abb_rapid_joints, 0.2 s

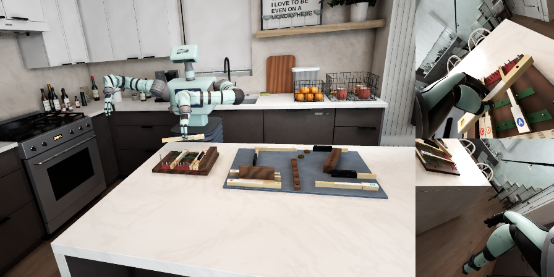R joints 135 119 -118 122 116 -70 33, 408 -392 1121, 0 0 -100, 97 25 0, 81, tips 13 -10 103, 20 89 104, 5 90 105. L joints 84 49 -64 96 90 -112 119, 581 148 1037, -1 1 -100, -94 -35 1, 8, tips 13 -30 104, 20 -51 105, 6 -51 105. Torso joints 261. Base. Camera 1743 643 1450, -90 -29 -33, -28 96 -8
T_ROB_R: MoveAbsJ [134.7,119.3,-117.6,122.1,115.9,-69.9,32.7], vmax, fine, tool0;
T_ROB_R: g_MoveTo 80.6;
T_ROB_R: Set_thumb [12.7,-10.3,103.3];
T_ROB_R: Set_index [19.9,88.9,104.4];
T_ROB_R: Set_middle [5.3,89.8,105.2];
T_ROB_L: MoveAbsJ [84.0,48.7,-63.7,95.9,89.5,-112.0,118.8], vmax, fine, tool0;
T_ROB_L: g_MoveTo 8.1;
T_ROB_L: Set_thumb [13.3,-30.0,104.4];
T_ROB_L: Set_index [19.5,-50.9,104.6];
T_ROB_L: Set_middle [5.6,-50.6,104.9];
Set_torso [261.1];
Set_base [0.0,0.0,0.0];

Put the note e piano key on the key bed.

T_ROB_R: MoveAbsJ [134.7,119.3,-117.6,122.1,116.0,-69.9,32.7], vmax, fine, tool0;
T_ROB_R: Set_thumb [12.4,-10.4,102.7];
T_ROB_R: Set_index [20.0,89.0,104.4];
T_ROB_R: Set_middle [5.7,90.0,105.0];
T_ROB_L: MoveAbsJ [88.1,45.8,-68.2,90.1,95.3,-120.1,134.7], vmax, fine, tool0;
T_ROB_L: g_MoveTo 0.0;
T_ROB_L: Set_thumb [13.9,-38.4,101.9];
T_ROB_L: Set_index [18.9,-47.1,103.4];
T_ROB_L: Set_middle [5.1,-46.3,103.1];
